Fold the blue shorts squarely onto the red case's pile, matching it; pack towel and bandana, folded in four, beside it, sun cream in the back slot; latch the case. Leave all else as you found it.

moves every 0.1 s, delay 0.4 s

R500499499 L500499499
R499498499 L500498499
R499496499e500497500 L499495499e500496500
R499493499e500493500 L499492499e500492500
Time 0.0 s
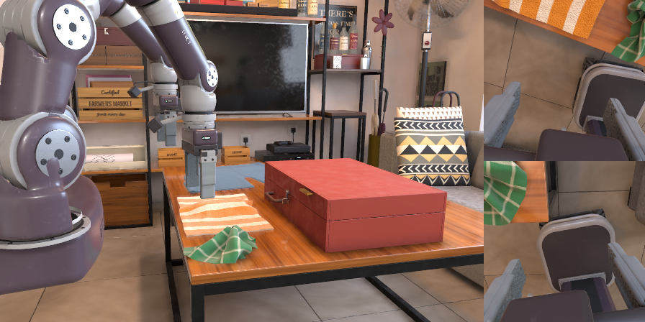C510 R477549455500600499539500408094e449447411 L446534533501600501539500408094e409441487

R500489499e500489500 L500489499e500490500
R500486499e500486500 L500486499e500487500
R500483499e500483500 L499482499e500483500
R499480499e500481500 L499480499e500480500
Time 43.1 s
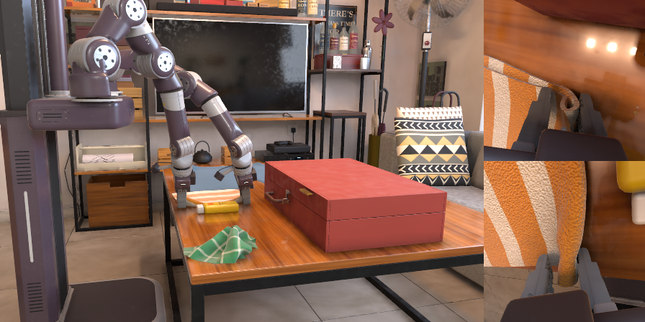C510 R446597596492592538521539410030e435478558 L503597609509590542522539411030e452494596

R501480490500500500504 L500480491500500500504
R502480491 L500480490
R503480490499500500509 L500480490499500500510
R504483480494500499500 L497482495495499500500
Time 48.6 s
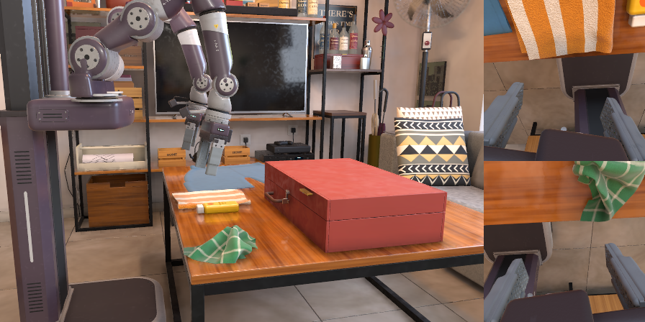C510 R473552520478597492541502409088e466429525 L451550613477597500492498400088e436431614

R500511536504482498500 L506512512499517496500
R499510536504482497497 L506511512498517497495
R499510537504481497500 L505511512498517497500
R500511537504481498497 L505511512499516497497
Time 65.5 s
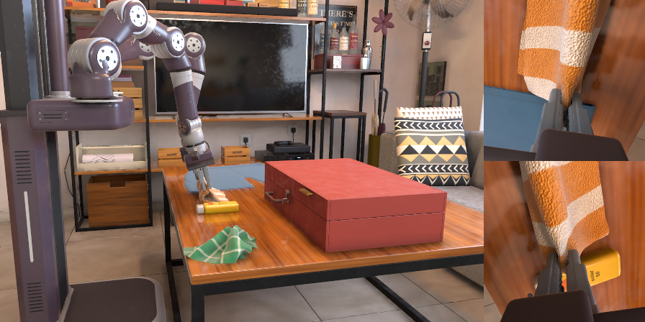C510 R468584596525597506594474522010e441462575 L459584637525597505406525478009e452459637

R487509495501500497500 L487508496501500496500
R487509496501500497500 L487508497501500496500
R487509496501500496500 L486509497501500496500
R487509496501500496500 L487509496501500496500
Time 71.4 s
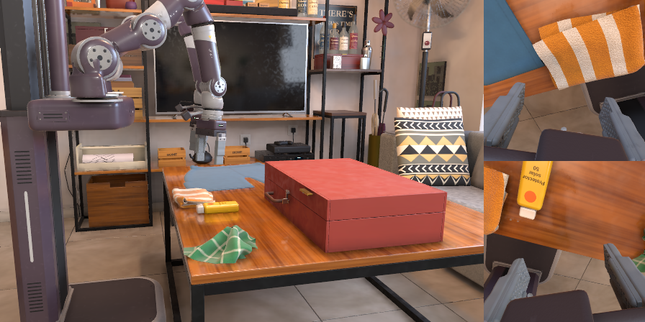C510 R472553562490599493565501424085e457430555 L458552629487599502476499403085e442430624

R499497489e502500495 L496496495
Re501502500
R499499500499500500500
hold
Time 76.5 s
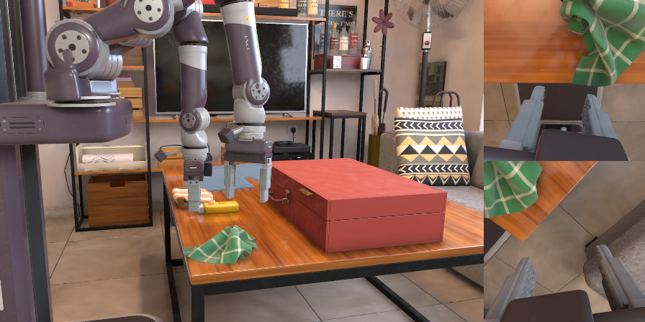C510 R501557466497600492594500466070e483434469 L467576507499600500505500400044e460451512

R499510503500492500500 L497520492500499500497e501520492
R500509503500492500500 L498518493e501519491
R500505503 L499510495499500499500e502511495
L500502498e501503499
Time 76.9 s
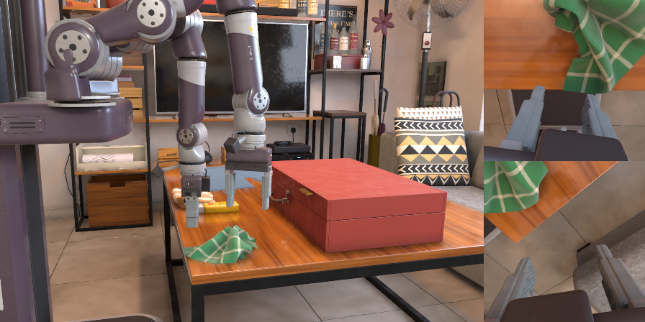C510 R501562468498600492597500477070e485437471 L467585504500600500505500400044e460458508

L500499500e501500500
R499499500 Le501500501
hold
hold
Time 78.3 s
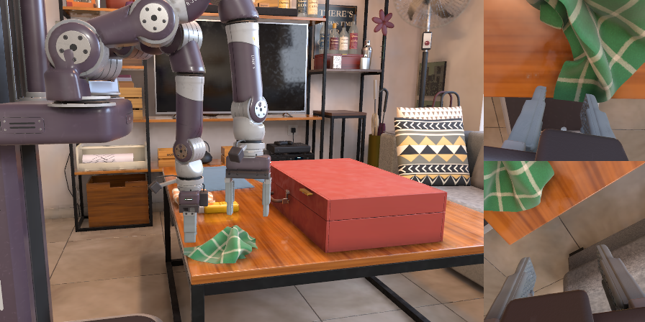C510 R501566469499600491599500487070e487441472 L466592501500600500505500400041e460466505

L498508496500501499500
L499507498
L500508500
L500508500
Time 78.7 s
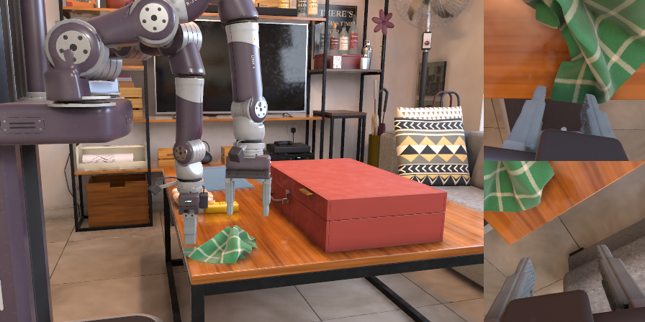C510 R501566469499600491599500487070e487441472 L466594500500600500505500400041e460467504

L499507500
L500504500
L499501501500500500497
L499500501500500500496
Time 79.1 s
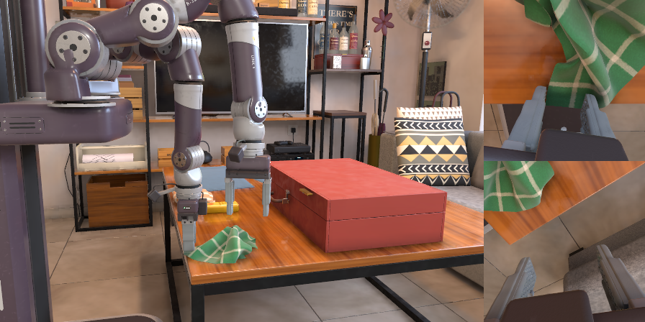C510 R501566469499600491599500487070e487441472 L465598499501600500504500400041e459472503

L499500501500500500509
hold
hold
hold
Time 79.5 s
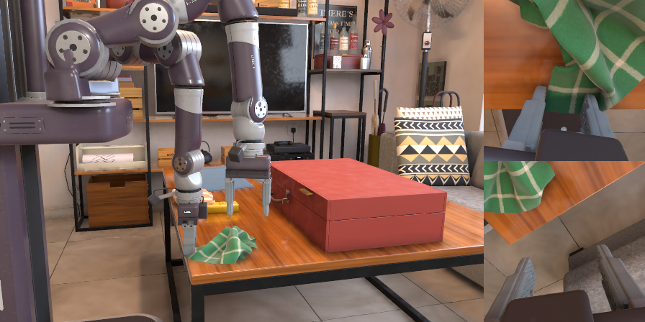C510 R501566469499600492599500487070e487441472 L465600499501600500504500400041e460473503

hold
L499501501500500500494
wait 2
L498501501
L498501501500500500495
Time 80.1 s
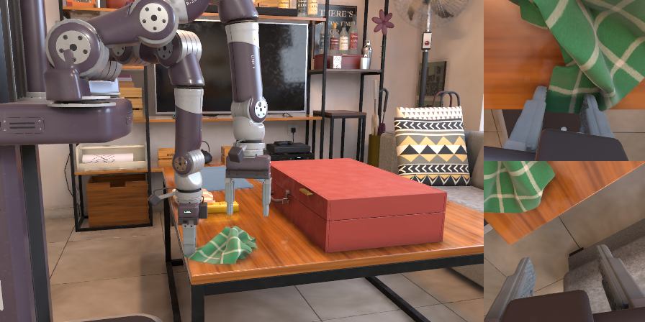C510 R501566469499600492599500487070e487441472 L466600499501600500504500400040e460473503

hold
hold
L498501501500500500495
hold
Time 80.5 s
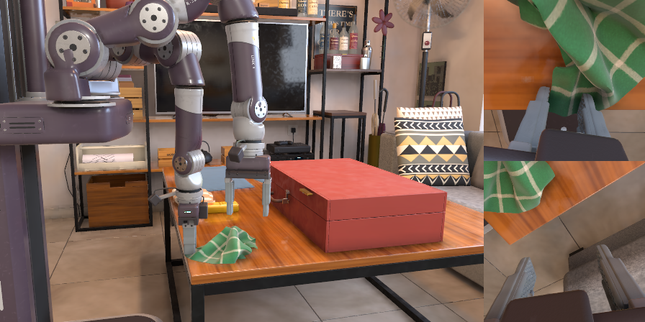C510 R501566469499600491599500487070e487441472 L466600499500600500504500400034e460473503

hold
L498501502500500500496
hold
hold
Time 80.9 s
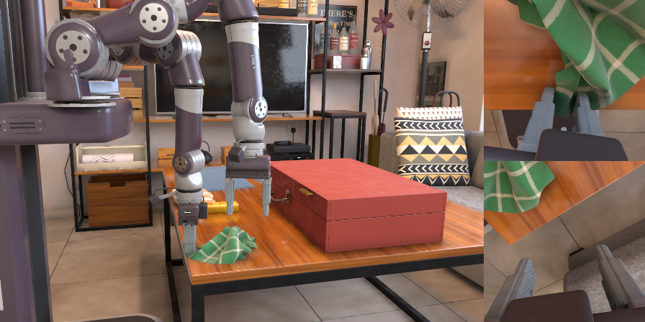C510 R501566469499600491599500487070e487441472 L466600499500600500504500400024e459473503

hold
L498501501500500500494
hold
hold
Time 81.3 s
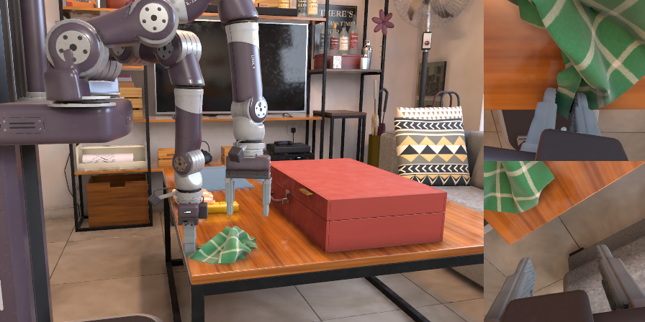C510 R501566469499600492599500487070e487441472 L466600499501600500504500400020e459473503

hold
L499501501500500500493
L499501501500500500493
L499501501500500500495
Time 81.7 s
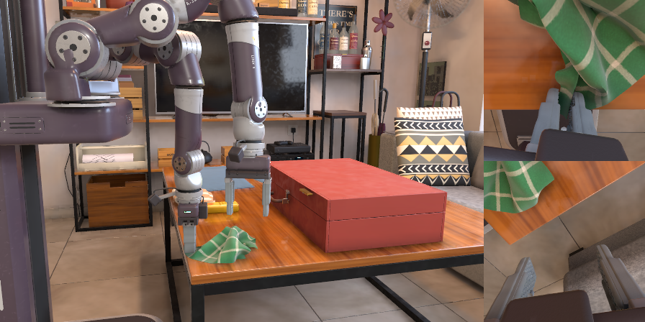C510 R501566469499600491599500487070e487441472 L466600499501600500504500400014e459473503

hold
hold
hold
hold
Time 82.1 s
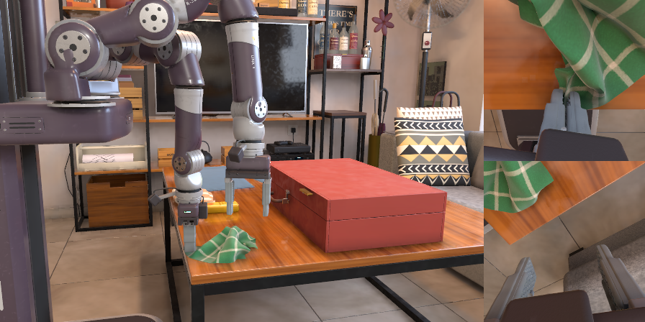C510 R501566469499600492599500487070e487441472 L466600499501600500504500400002e459473503

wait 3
L500496501501500501500
L502491502501500502500
L504488502502500502500
L503487503502500502500
L502487502502500502500
L503487501502500502500
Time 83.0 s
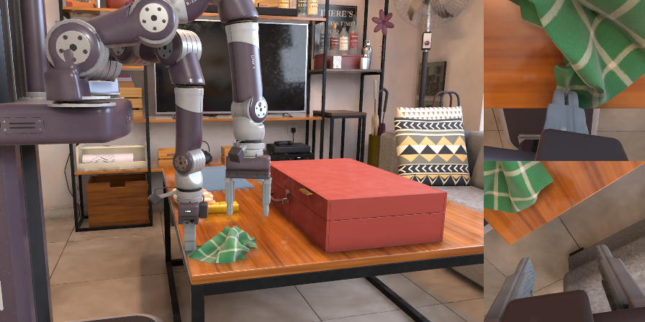C510 R501566469499600491599500487070e487441472 L466599499499600501504501400002e460473503

L502487501502500503500
R499499500 L503486502502499503500
R500497498 L505479505501498501500
R500495495501499499500 L507471507500496500500
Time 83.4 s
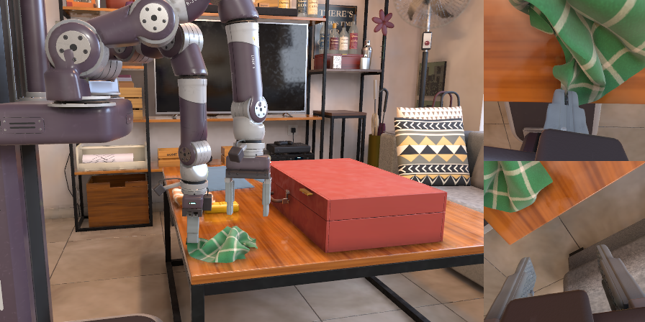C510 R501566469499600492599500487070e487441472 L467593500496600503504503400002e460468505

R499495494 L508468507500495500500
R499495493 L509468507501495500500
R499495493501500500500 L509468507501495500500
R500494494 L509468507501495500500
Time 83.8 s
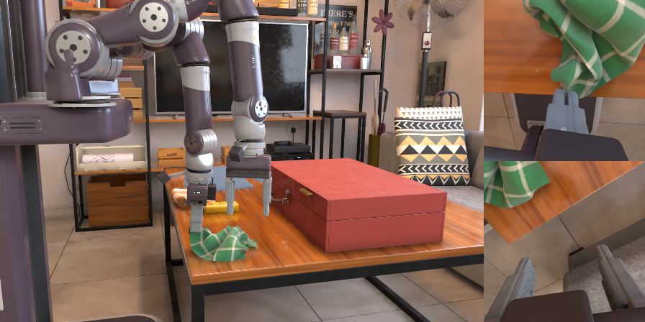C510 R502565468499600492599500487070e487440472 L470585501494600505506505400002e461462506

R500494494 L508468508501495500500
R499495494 L508468508500495501500
R499495494501500500500 L509468507500495500500
R500495494 L509468508500495500500
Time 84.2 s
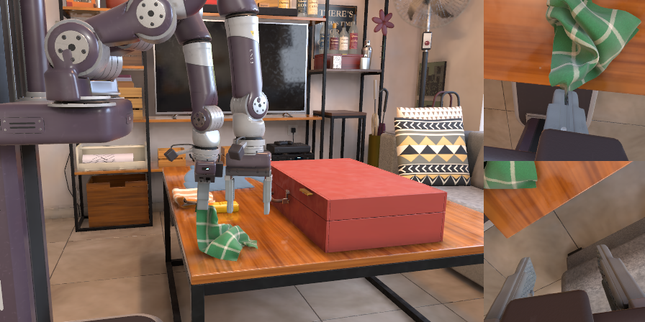C510 R502563465499600494599500488070e486438468 L474571504493600504513505401002e460449512

R499494496501500500500 L507470509500495499500
R499493498501499500500 L505471510500494499500
R498493498501498500500 L504471511500494499500
R497494498501498500500 L504471511500494498500
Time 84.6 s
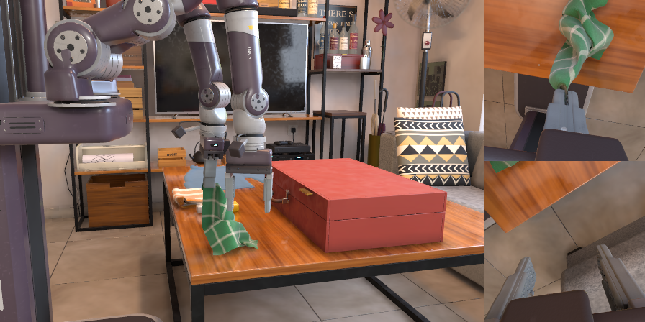C510 R502561462499600495599500488070e486437465 L478557507493600504521505402002e457438518

R498494499501498499500 L504472511500494498500
R498493499501498499500 L504472511500495498500
R498493498501498500500 L504471512500495499500
R498493498501498500500 L504471512500494499500
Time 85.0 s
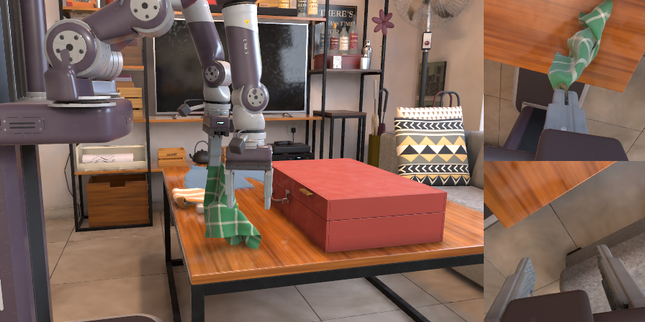C510 R501559461499600496599500490070e484434463 L480544512495600503529504405002e453428524

R498494498501498500500 L504472511499494498500
R498494499501498500500 L504472511499494498500
R498493499501498500500 L504471511500494499500
R498493499 L504473510500495499500
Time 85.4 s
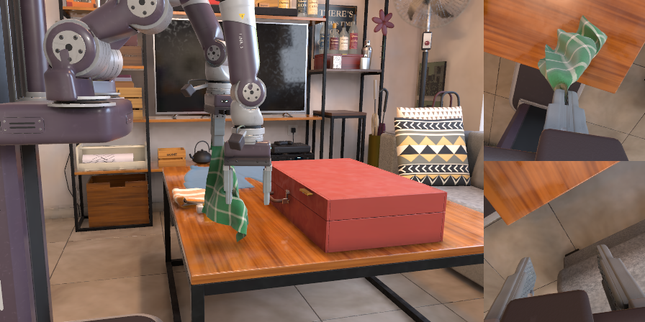C510 R501556460500600498600500493070e483432461 L483532517497600502537503407002e447419530

R498496499 L502484507500497499500
L500494503
hold
hold
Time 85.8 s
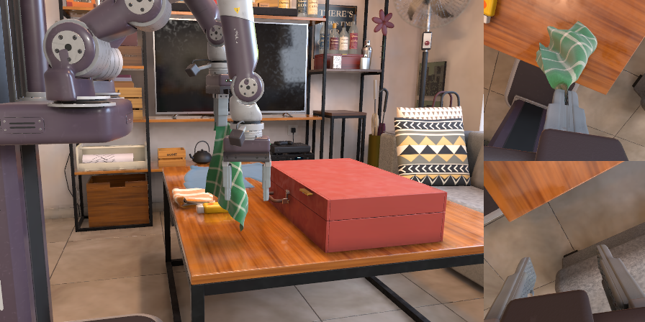C510 R500554459500600500600500496070e481430460 L485519521500600500546500411002e440412535

L499500500
hold
hold
hold
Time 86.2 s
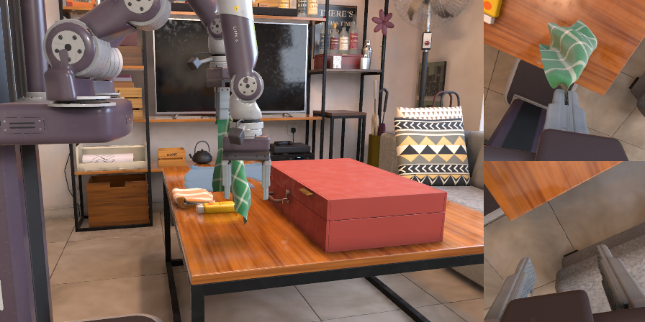C510 R500553459500600500600500496070e481429460 L485516522500600500547500412002e438411537

hold
hold
hold
hold
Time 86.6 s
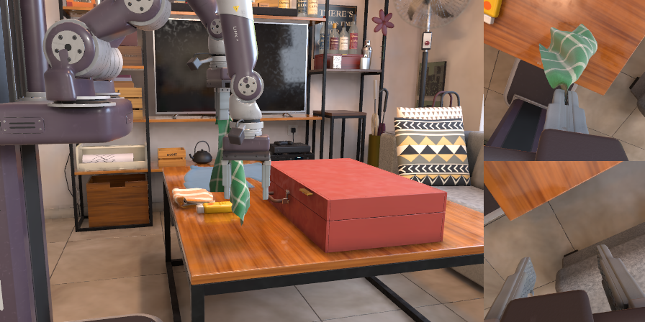C510 R500553459500600500600500496070e481429460 L485517522500600500547500412002e438411537

hold
hold
hold
hold
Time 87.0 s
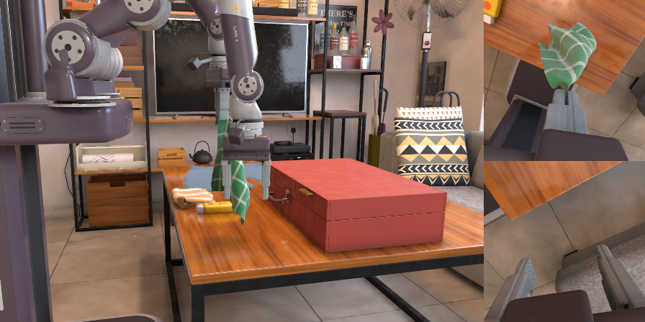C510 R500553459500600500600500496070e481429460 L485517522500600500547500412002e438411537

hold
hold
hold
hold
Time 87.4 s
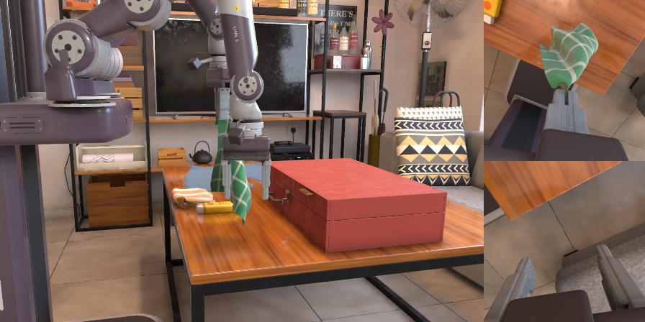C510 R500553459500600500600500496070e481429460 L485517522500600500547500412002e438411537

hold
hold
hold
hold
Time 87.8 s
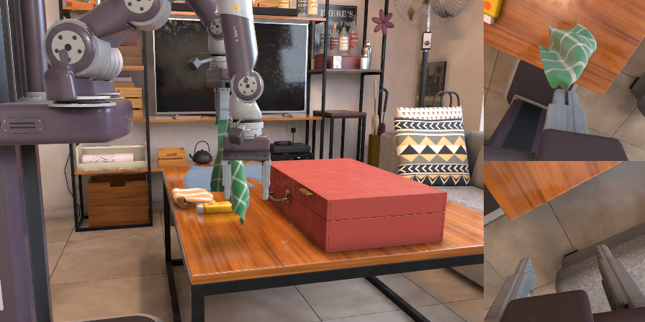C510 R500553459500600500600500496070e481429460 L485517522500600500547500412002e438411537

hold
hold
hold
hold
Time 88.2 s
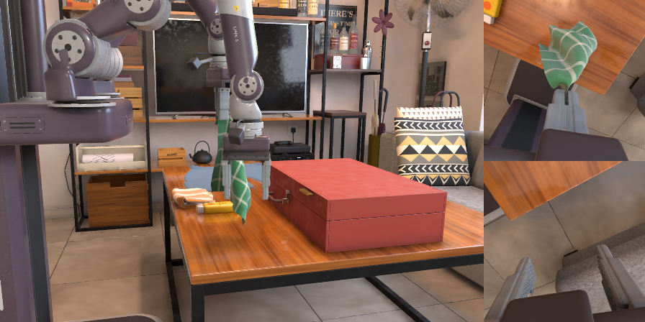C510 R500553459500600500600500496070e481429460 L485517522500600500547500412002e438411537

hold
hold
hold
hold
